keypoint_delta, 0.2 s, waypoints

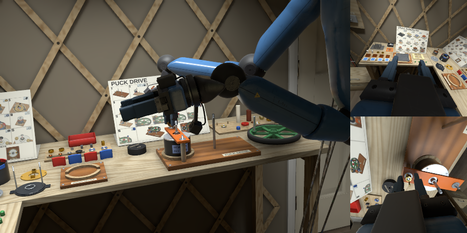R -43 401 1417, 0 100 0, 63 0 -78, 30. L -114 187 771, -98 20 -10, -10 0 100, 56. Base. Camera 531, -2 26 97, 100 7 0

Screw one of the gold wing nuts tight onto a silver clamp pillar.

R511497502498501498501501501 L500500500 B500500500
